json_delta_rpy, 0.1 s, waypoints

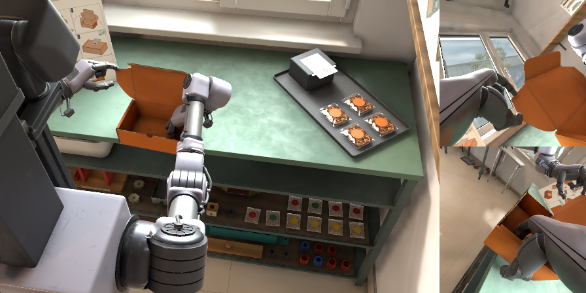R 625 -87 818, 1 -2 -100, 2 100 -2, 56, tips 15 12 124, 24 82 125, 5 82 125, -14 82 122, -36 83 110. L 724 160 958, 59 -63 -51, -41 30 -86, 23, tips 15 -22 124, 23 -77 126, 5 -43 75, -11 -40 66, -27 -37 60. Base. Camera -281 -364 1866, 64 12 -76, 16 -99 -2

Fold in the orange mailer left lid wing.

{"right": {"position": {"x": -9.6, "y": -2.3, "z": -24.6}, "rotation": {"roll": -2.4, "pitch": 1.0, "yaw": -0.2}, "grip": 0.63, "thumb": {"thumb_x": -0.1, "thumb_y": 0.1, "thumb_z": 0.0}, "index": {"index_x": -1.0, "index_y": -7.0, "index_z": 0.5}, "middle": {"middle_x": 0.0, "middle_y": 17.9, "middle_z": 2.0}, "ring": {"ring_x": -0.1, "ring_y": 0.8, "ring_z": 0.0}, "little": {"little_x": 0.0, "little_y": 0.8, "little_z": -0.1}}, "left": {"position": {"x": 13.0, "y": 17.7, "z": -29.3}, "rotation": {"roll": 5.7, "pitch": 2.8, "yaw": -1.8}, "grip": 0.08, "thumb": {"thumb_x": 1.1, "thumb_y": -6.9, "thumb_z": -1.8}, "index": {"index_x": -1.1, "index_y": 18.4, "index_z": -3.1}, "middle": {"middle_x": 0.0, "middle_y": -0.1, "middle_z": -4.1}, "ring": {"ring_x": 0.0, "ring_y": 0.0, "ring_z": -2.5}, "little": {"little_x": 0.0, "little_y": 0.0, "little_z": -1.5}}, "base": {"forward": 0.3, "left": -0.1, "turn_left": 0.0}}
